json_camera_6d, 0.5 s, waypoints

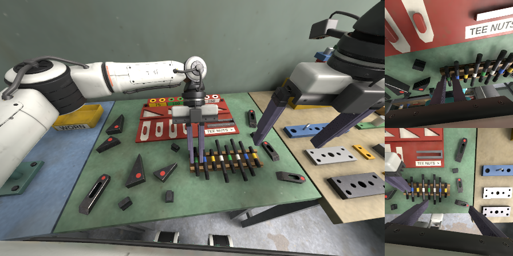R 223 29 300, 0 67 74, 100 4 -3, 128. L 13 96 408, 4 97 22, 100 -6 5, 18. Base. Head 3 48. Camera 394, 0 -67 -74
{"right": {"position": [0.223, 0.029, 0.300], "rotation": [0.048, -0.742, 0.668, 0.999, 0.036, -0.031], "gripper": 0.128}, "left": {"position": [0.013, 0.096, 0.408], "rotation": [-0.065, -0.220, 0.973, 0.997, -0.057, 0.054], "gripper": 0.018}, "base": [0.000, 0.000, 0.000], "head": [0.051, 0.836]}

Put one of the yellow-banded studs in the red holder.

{"right": {"position": [0.222, 0.029, 0.301], "rotation": [0.054, -0.738, 0.673, 0.998, 0.048, -0.028], "gripper": 0.128}, "left": {"position": [0.013, 0.098, 0.410], "rotation": [-0.065, -0.221, 0.973, 0.997, -0.057, 0.054], "gripper": 0.000}, "base": [0.000, 0.000, 0.001], "head": [0.049, 0.836]}
